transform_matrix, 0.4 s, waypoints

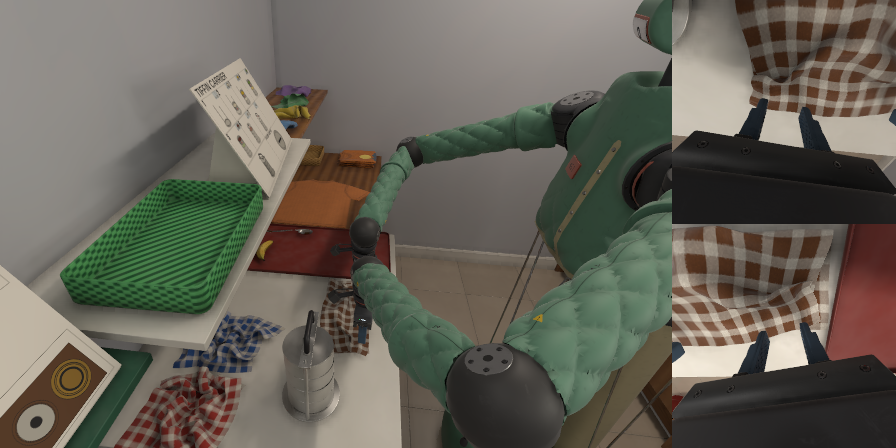R 658 -21 38, 0 0 -100, 21 -98 0, 44. L 640 160 38, -1 0 -100, -9 -100 0, 45. Base. Camera 653 843 827, 9 -84 -54, -99 -12 2
right matrix: 0.978 0.209 -0.001 0.658 0.209 -0.978 0.000 -0.021 -0.001 0.000 -1.000 0.038; gripper: 0.044
left matrix: 0.996 -0.092 -0.005 0.640 -0.092 -0.996 -0.003 0.160 -0.005 0.003 -1.000 0.038; gripper: 0.045
base: 0.000 0.000 0.000

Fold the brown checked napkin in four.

right matrix: 0.978 0.209 0.000 0.663 0.209 -0.978 0.000 -0.032 0.000 0.000 -1.000 0.014
left matrix: 0.996 -0.092 -0.005 0.639 -0.092 -0.996 -0.003 0.168 -0.005 0.003 -1.000 0.013
